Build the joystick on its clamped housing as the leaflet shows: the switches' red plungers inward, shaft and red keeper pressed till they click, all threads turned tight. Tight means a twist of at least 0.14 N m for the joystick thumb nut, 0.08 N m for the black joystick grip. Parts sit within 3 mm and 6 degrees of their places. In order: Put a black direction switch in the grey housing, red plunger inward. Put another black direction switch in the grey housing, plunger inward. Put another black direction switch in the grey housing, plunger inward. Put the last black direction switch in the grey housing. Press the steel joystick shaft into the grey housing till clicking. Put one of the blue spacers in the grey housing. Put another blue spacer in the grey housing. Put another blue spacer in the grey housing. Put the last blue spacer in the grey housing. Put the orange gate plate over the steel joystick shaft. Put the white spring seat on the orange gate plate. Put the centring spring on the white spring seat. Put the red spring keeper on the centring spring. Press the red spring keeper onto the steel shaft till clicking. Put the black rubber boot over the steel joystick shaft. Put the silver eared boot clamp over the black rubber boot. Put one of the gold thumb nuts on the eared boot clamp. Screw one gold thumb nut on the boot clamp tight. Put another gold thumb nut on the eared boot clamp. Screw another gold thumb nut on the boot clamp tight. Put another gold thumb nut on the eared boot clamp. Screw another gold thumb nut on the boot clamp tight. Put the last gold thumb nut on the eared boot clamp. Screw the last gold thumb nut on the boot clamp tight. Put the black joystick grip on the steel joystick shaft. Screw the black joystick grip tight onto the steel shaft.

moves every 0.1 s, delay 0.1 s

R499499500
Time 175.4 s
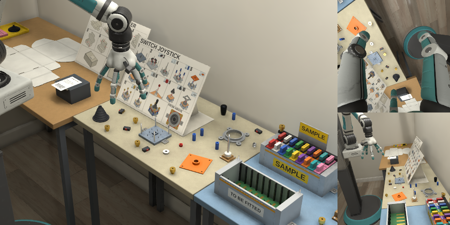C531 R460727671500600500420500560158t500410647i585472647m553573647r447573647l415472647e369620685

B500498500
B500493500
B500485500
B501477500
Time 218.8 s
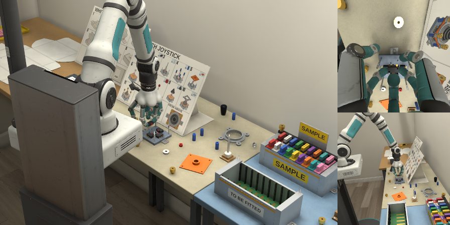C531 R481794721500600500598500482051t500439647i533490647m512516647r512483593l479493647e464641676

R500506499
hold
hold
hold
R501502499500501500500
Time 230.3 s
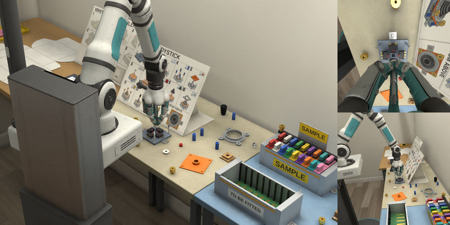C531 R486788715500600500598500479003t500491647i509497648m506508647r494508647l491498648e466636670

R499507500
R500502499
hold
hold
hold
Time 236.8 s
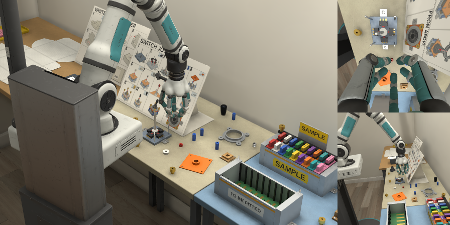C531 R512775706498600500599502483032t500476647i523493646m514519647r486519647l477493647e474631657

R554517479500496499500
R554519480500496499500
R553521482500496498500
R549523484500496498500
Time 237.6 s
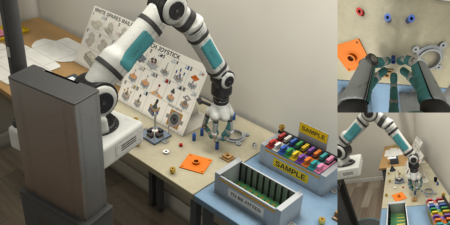C531 R548793693499600500600501492032t500476647i523493646m514519647r486519647l477493647e498649658

R499502500
hold
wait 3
R499499500
hold
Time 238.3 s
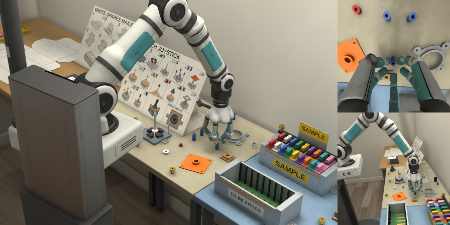C531 R548794693500600500600500492032t500476647i523493646m514519647r486519647l477493647e499649658

hold
hold
R498505499t500504500i497501500m498497500r502497500l503501500
R496510499500499500500t500503499i497501499m498497499r502497499l503501499
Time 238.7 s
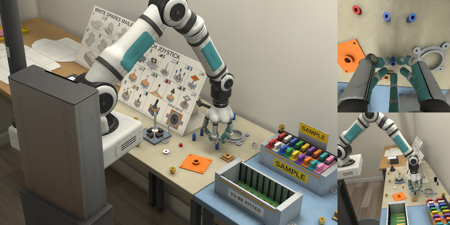C531 R547795693500600500600500492031t500476647i522493646m514519647r487519647l478493647e499649658

R497512499t500509496i488503494m493490494r507490494l512504494
R499511499t500502500i498500500m499498500r501498500l502500500
Rt500503499i496501498m497496498r503496498l504501498
R499501499t500508497i490503495m494491495r506491495l510503495
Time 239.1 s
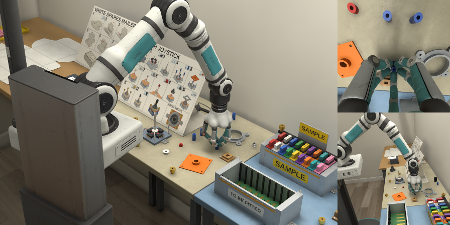C531 R547799693500600500600500493019t500482646i516494645m510514645r490514645l484495645e500652660

Rt500498501i503499502m501502502r498502502l497499502
Rt500503498i496501498m497497498r502497498l504501498
R500499499t500494503i506498504m505507504r496506504l493498504
Rt500498502i504499503m502503503r498503503l497499503
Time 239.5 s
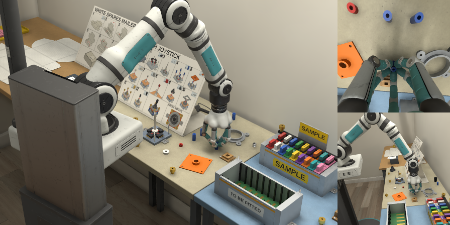C531 R547799693500600500600500493013t500484644i514495644m508511644r492511644l486495644e500652660

Rt500501502i505499503m501501503r500501503l499500503
Rm498497501r502497501l503501501
Rt500505500m497495500r503495500l505502500
Rt500505500m497495500r504495500l506502500
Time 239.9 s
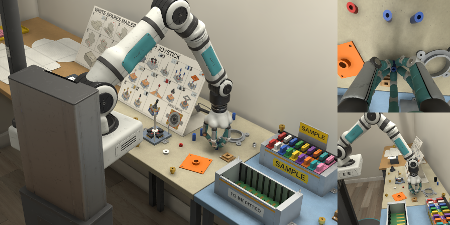C531 R547799693500600500600500493014t500485647i519494647m509512647r491512647l485495647e500652660

Rt500505500m497495500r504495500l506502500
Rt500500499m499499499r501499499l506502499
Rt500503498i495501498m496495496r503495496l505502497
Rt500507495i490503495m492491493r506491493l509503493
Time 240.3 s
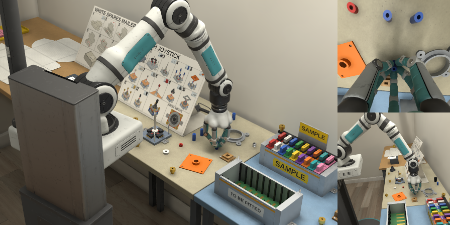C531 R547799693500600500600500493010t500486647i518494647m508510647r493510647l489496648e500652660

Rt500511494i486504493m489488491r509487491l513504491
R499498499t500511494i490503494r508488492
R499493500i492503495
R497486502500499500500
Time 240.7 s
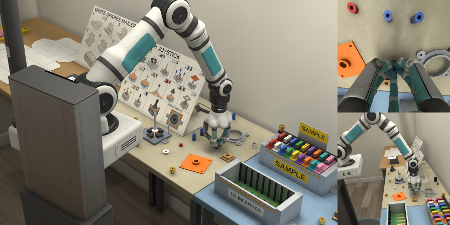C531 R547798693500600500600500493008t500487646i514495644m508509647r494508646l489497646e500651659

R485479507500494500500t500510495
R472475513500489500500
R462476518500486500500
R458478520500485500500
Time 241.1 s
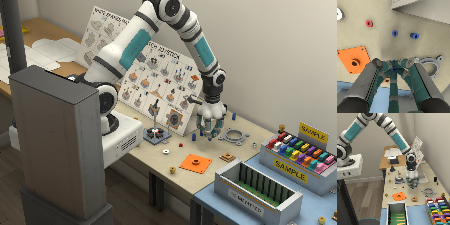C531 R536789699500600500600500507008t500487647i514496644m508509647r494508646l489497646e491643660

R456480520500485500500
R455481520500486500500
R454483520500489501500
R454486519500492501500
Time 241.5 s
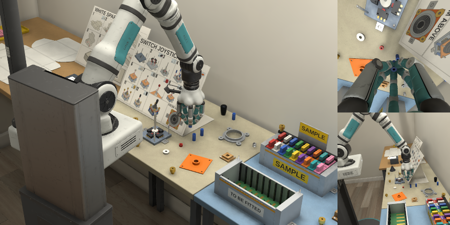C531 R516781708501600500596500527008t500487647i514496644m508509647r494508646l489497646e478636662

R456492517501495501500
R462498514501497501500
R476506507i492502496m489489491r507490493l513503492
R490511502
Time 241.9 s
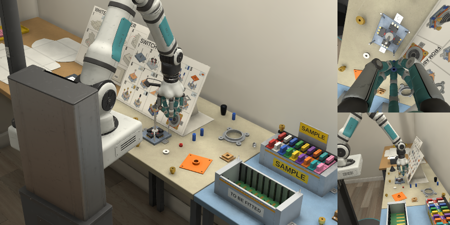C531 R500780715500600500595500532008t500487647i514496644m508509647r494508646l489497646e470634664

R498508500500500500500
hold
hold
hold
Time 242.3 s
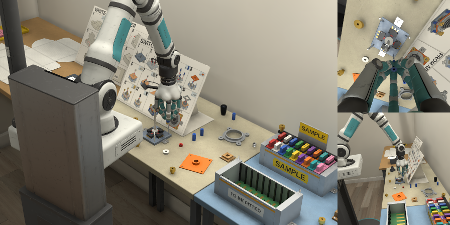C531 R500782715500600500595500533008t500487647i514495644m508509647r494508646l489496646e470635666

hold
R501499498
hold
R501499498
hold
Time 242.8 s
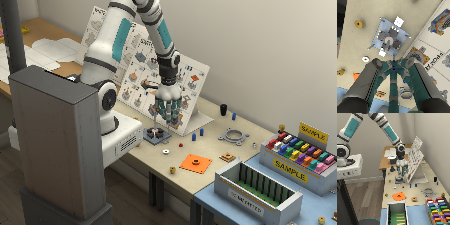C531 R500782715500600500595500532008t500487647i514495644m508509647r493508646l489496646e470635666

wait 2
R501501499
R502503499499500500500
R501504499t500511494i492501496m488489491l513502493
R500505499
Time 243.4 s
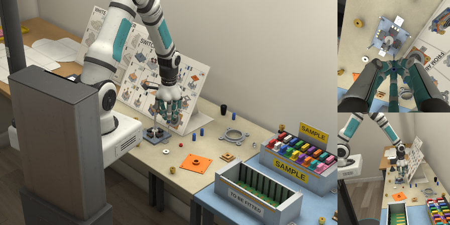C531 R500783715500600499595500532008t500487647i514495645m508509647r493508646l489496646e471636667

R500506499
R500507498
R500513498
R500519499
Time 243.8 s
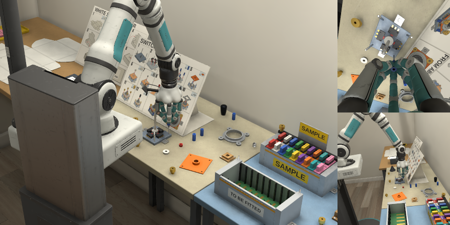C531 R500786715500600499595500532007t500487647i513495644m507509647r493508646l489496647e472638669

R500521499
R500520499
R500513499i493502496m489489491r508491494l513503492
R500505499
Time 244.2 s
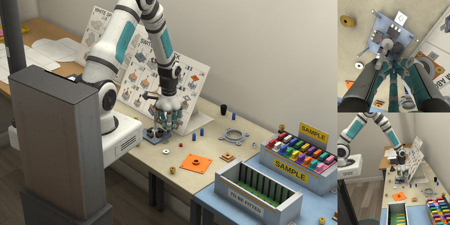C531 R500796715500600499595500532007t500487647i513495644m507509647r493508646l489496647e475644674

hold
hold
Rt500509495i495501497m492491493r506493495l510502494
Rt500503498i498500499m497497498r502498498l503501498
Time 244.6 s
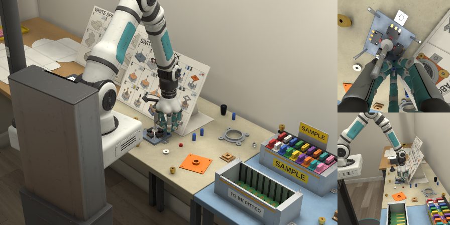C531 R500796715500600499595500532008t500487647i513495644m507509647r493509647l489496647e475644674

Rt500499500i501500500m500501500r500501500l499500500
hold
Rt500499500i501500500m500501500r500501500
Rr499500500l500499500
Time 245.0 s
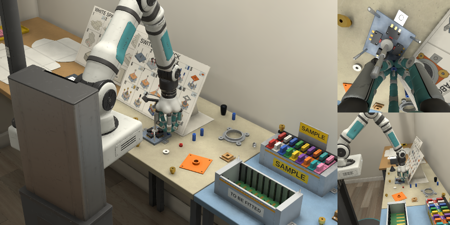C531 R500796715500600499595500532011t500485647i515495645m508511647r492510647l488496647e475644674

Rt500497500i503499500m501502500r498502500l497499500
Rt500496500i504498500m503504499r497504499l495498499
Ri503499500m502503499r498503499l496499499
Ri503499501m502503500r497504500l496499500
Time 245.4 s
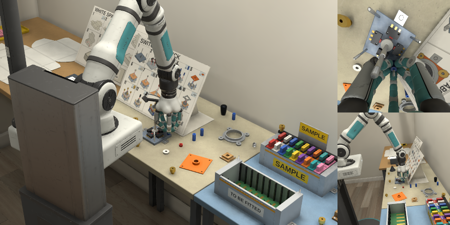C531 R500796715500600499595500532017t500482647i518494645m510513647r491512647l485495646e475644674

Rr498503500
Ri501500501r499502500
hold
Ri499501501
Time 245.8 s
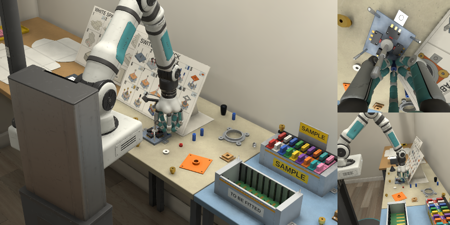C531 R500796715500600499595500532021t500481647i519494646m511515647r489515646l482494647e475644674

hold
Rt500498500i500500501m501502500r499501500l498500500
R501493499t500495500i504499500m503505500r497504500l495499500
R501486499
R500478498i503499500
R503474497500503500500
